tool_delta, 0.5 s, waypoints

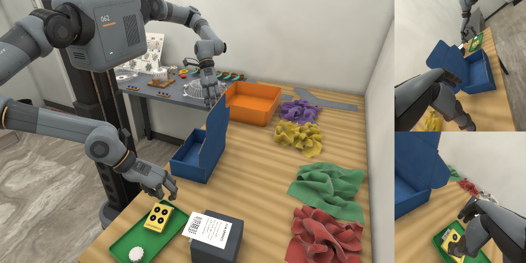R -136 534 492, 5 99 12, 97 -2 -26, 63, tips 17 7 124, 27 87 125, 6 87 125, -13 40 67. L 32 465 934, 13 99 -6, -8 7 99, 93, tips 16 8 123, 29 -101 125, 6 -102 125, -17 -101 122. Base. Camera 639, -2 55 83, 100 4 0

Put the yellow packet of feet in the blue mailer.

R476499508497511517507t500496500i501503500m500503500r500500500 L500500500500500500499t500500500i500500500m500500500r500500500 B500500500
